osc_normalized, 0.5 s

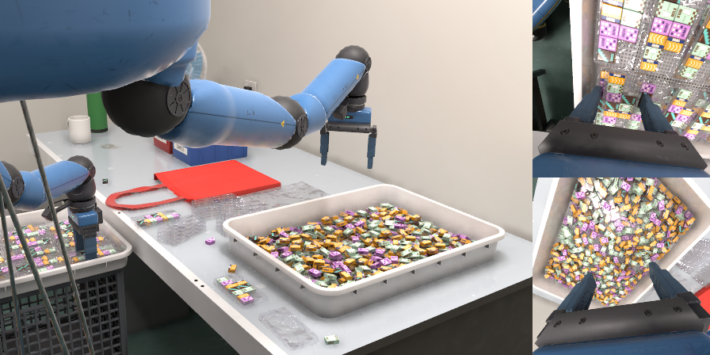R 700 -441 997, 0 0 -100, 0 100 0, 94. L 656 208 712, 0 0 -100, 71 71 0, 69. Camera -667 -524 1410, 93 18 -32, 20 -98 2

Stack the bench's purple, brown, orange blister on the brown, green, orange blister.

[0.000, 0.000, 0.000, 0.000, 0.000, 0.000, -1.00, 0.065, -0.075, 0.193, -0.066, -0.067, 0.000, -0.47]
